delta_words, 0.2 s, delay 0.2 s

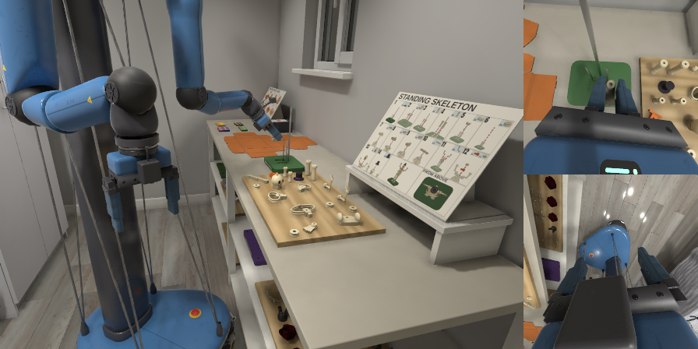R -209 273 502, -1 100 0, -74 0 -67, 94. L 78 311 1318, 67 72 17, 15 9 -98, 22. Base. Camera 466, 1 35 94, 100 -2 0

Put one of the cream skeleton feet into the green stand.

R right 0 L right 10 away 13 tipnear 5 ccw 6 tipright 2 close 21 B500500500
